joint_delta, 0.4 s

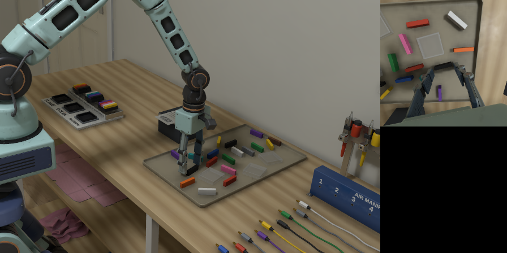R joints 4 48 -7 102 11 30 -125, 519 -83 797, 1 0 -100, -96 -29 -1, 60. Torso joints 368. Base. Camera -224 -1047 1533, 54 71 -45, 81 -58 6

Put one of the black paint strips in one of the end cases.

R500500500500500500500486
